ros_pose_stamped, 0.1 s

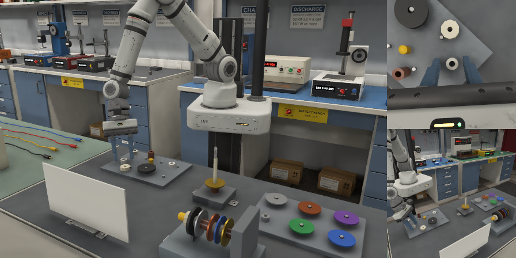R 505 -243 33, 35 22 -91, 52 -85 -1, 40. Base. Camera 1400 226 466, -92 -23 -32, -25 97 0
pose: {position: {x: 0.5050, y: -0.2427, z: 0.0331}, orientation: {x: -0.941, y: -0.263, z: -0.205, w: 0.062}}
gripper: {position: 0.0402}
base: {forward: 0.0000, left: 0.0000, turn_left: 0.000}

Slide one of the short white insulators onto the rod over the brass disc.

pose: {position: {x: 0.5057, y: -0.2433, z: 0.0296}, orientation: {x: -0.941, y: -0.262, z: -0.205, w: 0.061}}
gripper: {position: 0.0343}
base: {forward: -0.0002, left: 0.0000, turn_left: 0.000}
